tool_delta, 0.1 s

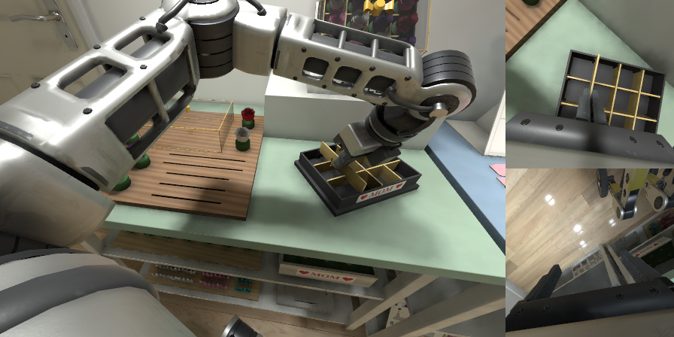R 401 252 -122, 0 100 0, -85 0 53, 110. L 190 282 329, -14 91 40, 94 0 34, 2. Base. Head 32 42. Camera 345, 0 68 74, 100 0 0

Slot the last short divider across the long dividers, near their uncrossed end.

L498500505500500500498
